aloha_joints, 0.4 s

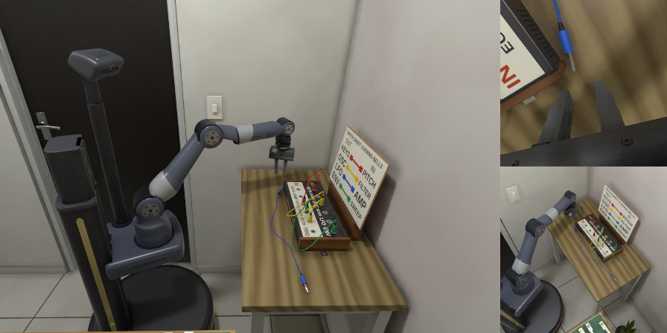R joints 2 49 37 0 94 -55, 650 -24 86, -1 0 -100, -79 61 1, 27. Torso joints 319. Base. Camera 19 -983 696, 39 80 -46, 90 -43 3
[0.043, 0.851, 0.651, 0.005, 1.646, -0.957, 0.24, 0.319, 0.000, 0.000, 0.000]

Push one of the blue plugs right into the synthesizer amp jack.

[0.044, 0.875, 0.700, -0.015, 1.582, -1.071, 0.24, 0.319, 0.000, 0.000, 0.000]
